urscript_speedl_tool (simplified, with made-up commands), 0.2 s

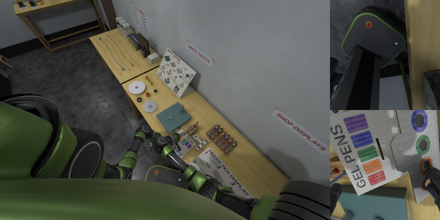R 89 908 277, 24 93 28, -83 35 -44, 121, tips 0 -70 145, 12 68 147, -12 68 147. L -49 1010 241, 16 93 -34, 95 -6 30, 126, tips 0 75 145, 12 -74 147, -12 -74 147. Base. Camera 1020, 0 87 50, 100 0 0

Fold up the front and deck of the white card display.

right: speedl(in_tool([-0.001, 0.001, 0.002, 0.00, 0.01, -0.01]), a=5)
right: rq_move(16)
right: set_thumb([0.000, -0.009, 0.000])
right: set_index([0.000, 0.006, 0.002])
right: set_middle([0.000, 0.000, 0.000])
left: speedl(in_tool([0.000, 0.000, 0.000, 0.00, 0.00, 0.00]), a=5)
left: rq_move(17)
left: set_thumb([0.000, 0.000, 0.000])
left: set_index([0.000, 0.000, 0.000])
left: set_middle([0.000, 0.000, 0.000])
set_base([0.000, 0.000, 0.00])
